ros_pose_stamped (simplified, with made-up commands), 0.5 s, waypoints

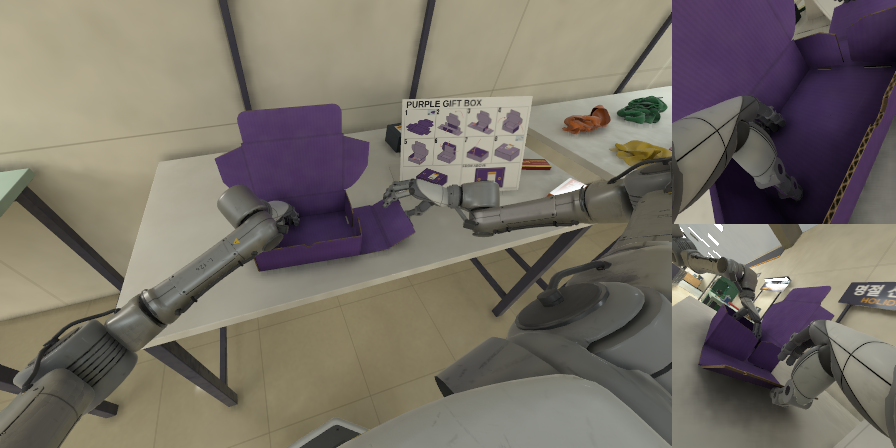R 549 -453 860, 44 53 -72, 46 55 69, 46, tips 14 20 134, 25 82 136, 6 83 135, -12 84 131. L 638 -144 817, 2 -1 -100, -70 71 -2, 97, tips 9 6 134, 25 -107 135, 7 -107 135, -12 -108 132. Base. Head -27 46. Camera 122 -39 1386, 62 -32 -72, -46 -89 0
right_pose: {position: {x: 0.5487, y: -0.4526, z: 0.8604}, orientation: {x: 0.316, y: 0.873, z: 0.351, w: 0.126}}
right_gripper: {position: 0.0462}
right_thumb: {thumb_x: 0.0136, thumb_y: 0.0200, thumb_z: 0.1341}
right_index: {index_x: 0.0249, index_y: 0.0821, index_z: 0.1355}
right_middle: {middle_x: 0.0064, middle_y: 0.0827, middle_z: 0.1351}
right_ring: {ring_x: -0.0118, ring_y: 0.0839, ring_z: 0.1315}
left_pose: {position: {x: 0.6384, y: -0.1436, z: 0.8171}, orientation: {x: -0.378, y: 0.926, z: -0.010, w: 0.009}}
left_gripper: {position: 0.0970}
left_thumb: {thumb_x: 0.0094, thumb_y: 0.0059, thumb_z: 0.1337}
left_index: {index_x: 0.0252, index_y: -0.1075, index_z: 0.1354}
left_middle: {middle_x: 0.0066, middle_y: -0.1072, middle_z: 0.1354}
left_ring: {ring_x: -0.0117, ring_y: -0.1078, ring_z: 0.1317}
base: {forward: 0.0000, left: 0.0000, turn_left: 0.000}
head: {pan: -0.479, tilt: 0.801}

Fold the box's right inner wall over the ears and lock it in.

right_pose: {position: {x: 0.5686, y: -0.3886, z: 0.9406}, orientation: {x: 0.316, y: 0.871, z: 0.354, w: 0.126}}
right_gripper: {position: 0.0493}
right_thumb: {thumb_x: 0.0136, thumb_y: 0.0170, thumb_z: 0.1341}
right_index: {index_x: 0.0251, index_y: 0.0833, index_z: 0.1356}
right_middle: {middle_x: 0.0064, middle_y: 0.0827, middle_z: 0.1352}
right_ring: {ring_x: -0.0118, ring_y: 0.0837, ring_z: 0.1314}
left_pose: {position: {x: 0.6380, y: -0.1427, z: 0.8010}, orientation: {x: -0.377, y: 0.926, z: -0.010, w: 0.004}}
left_gripper: {position: 0.0820}
left_thumb: {thumb_x: 0.0114, thumb_y: -0.0064, thumb_z: 0.1349}
left_index: {index_x: 0.0251, index_y: -0.1077, index_z: 0.1354}
left_middle: {middle_x: 0.0066, middle_y: -0.1132, middle_z: 0.1354}
left_ring: {ring_x: -0.0117, ring_y: -0.1080, ring_z: 0.1317}
head: {pan: -0.477, tilt: 0.800}
